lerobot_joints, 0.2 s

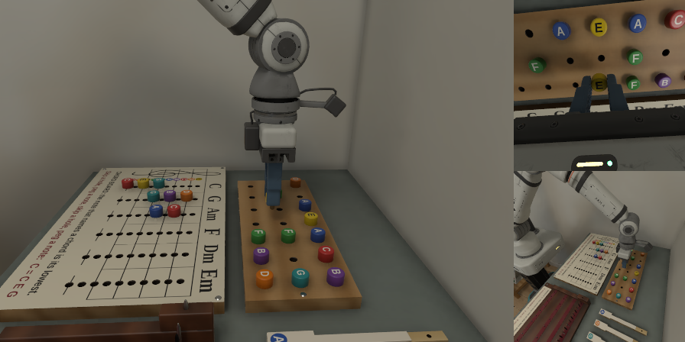R joints -10 41 91 0 47 10, 640 105 52, 0 0 -100, 0 -100 0, 21. Torso joints 430. Camera 571 -434 305, 8 93 -37, 100 -7 2
{"j1.pos": -10.3, "j2.pos": 41.2, "j3.pos": 91.5, "j4.pos": 0.0, "j5.pos": 47.4, "j6.pos": 10.3, "grip.pos": 19, "t1.pos": 429.9}

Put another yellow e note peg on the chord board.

{"j1.pos": -12.4, "j2.pos": 35.8, "j3.pos": 101.6, "j4.pos": 0.0, "j5.pos": 42.8, "j6.pos": 12.4, "grip.pos": 11, "t1.pos": 429.8}
